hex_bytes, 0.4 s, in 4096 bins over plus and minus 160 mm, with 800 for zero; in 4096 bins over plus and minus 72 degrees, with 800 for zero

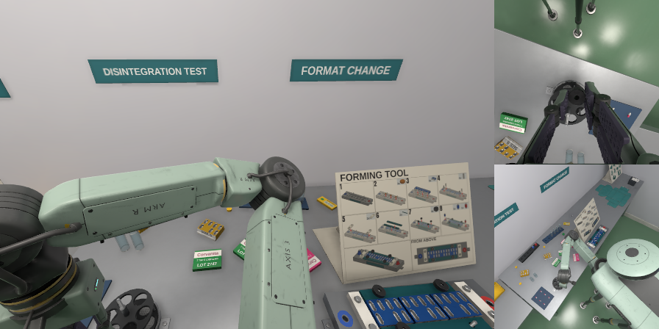R -245 393 135, 0 100 0, -92 0 -40, 24. Base. Camera 541, 0 49 87, 100 0 0

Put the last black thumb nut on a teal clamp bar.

5B53207D37F87FC8BCD32800800800
